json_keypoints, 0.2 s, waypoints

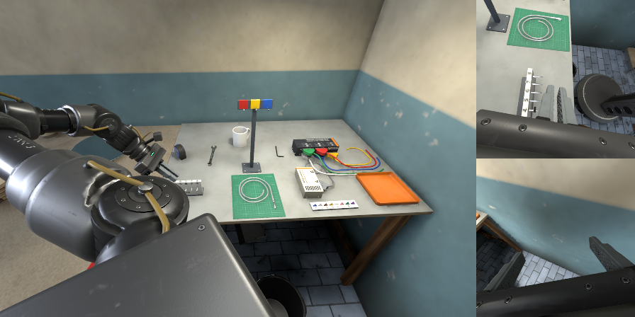R 475 -465 371, 78 -1 -63, 7 -99 10, 110. L 174 625 158, 53 -40 -75, -61 -80 -1, 8. Base. Head 58 38. Camera 95 73 642, 41 67 -62, 85 -53 0
{"right": {"points": [381.9, -463.6, 446.0, 470.5, -400.0, 364.0, 480.1, -529.0, 377.4]}, "left": {"points": [110.2, 672.1, 248.5, 165.3, 613.6, 158.4, 182.1, 635.6, 158.6]}, "base": [0.0, 0.0, 0.000], "head": [1.015, 0.669]}

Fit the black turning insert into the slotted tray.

{"right": {"points": [382.4, -463.7, 445.3, 470.9, -400.2, 363.2, 480.5, -529.2, 376.6]}, "left": {"points": [81.2, 708.2, 234.8, 140.3, 656.1, 143.1, 155.2, 680.8, 143.2]}, "base": [-0.1, 0.0, -0.001]}
